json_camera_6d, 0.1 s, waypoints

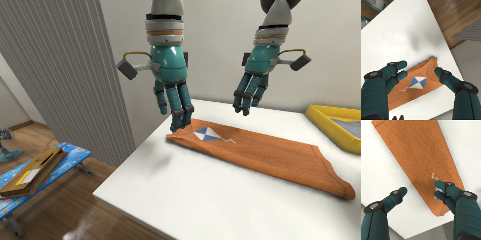R 198 -42 347, 2 86 52, -79 33 -52, 56, tips 0 -37 146, 12 36 147, -12 36 147. L -24 -9 287, 0 80 60, -53 -50 68, 55, tips 0 37 145, 12 -36 146, -12 -36 147. Base. Head 0 30. Camera 1061, 0 -87 -50
{"right": {"position": [0.198, -0.042, 0.347], "rotation": [0.612, 0.398, -0.683, -0.791, 0.329, -0.516], "gripper": 0.056, "thumb": [0.000, -0.037, 0.146], "index": [0.012, 0.036, 0.147], "middle": [-0.012, 0.036, 0.147]}, "left": {"position": [-0.024, -0.009, 0.287], "rotation": [-0.849, 0.317, -0.422, -0.528, -0.505, 0.683], "gripper": 0.055, "thumb": [0.000, 0.037, 0.145], "index": [0.012, -0.036, 0.146], "middle": [-0.012, -0.036, 0.147]}, "base": [0.000, 0.000, 0.000], "head": [0.000, 0.524]}

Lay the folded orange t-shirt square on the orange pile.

{"right": {"position": [0.199, -0.042, 0.352], "rotation": [0.504, 0.427, -0.751, -0.864, 0.260, -0.431], "gripper": 0.056, "thumb": [0.000, -0.037, 0.146], "index": [0.012, 0.036, 0.147], "middle": [-0.012, 0.036, 0.147]}, "left": {"position": [-0.001, -0.006, 0.286], "rotation": [-0.844, 0.325, -0.426, -0.536, -0.501, 0.680], "gripper": 0.056, "thumb": [0.000, 0.038, 0.145], "index": [0.012, -0.036, 0.147], "middle": [-0.012, -0.036, 0.147]}, "base": [0.000, 0.000, 0.000], "head": [0.010, 0.533]}
